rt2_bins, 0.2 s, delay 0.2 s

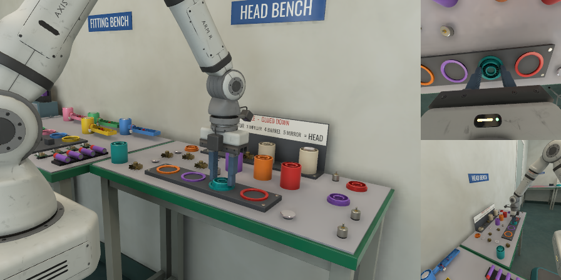R 480 -137 33, -1 0 -100, 0 -100 0, 42. Camera -137 -569 315, 77 59 -24, 61 -79 2

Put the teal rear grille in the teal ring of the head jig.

0 128 128 128 128 128 128 120
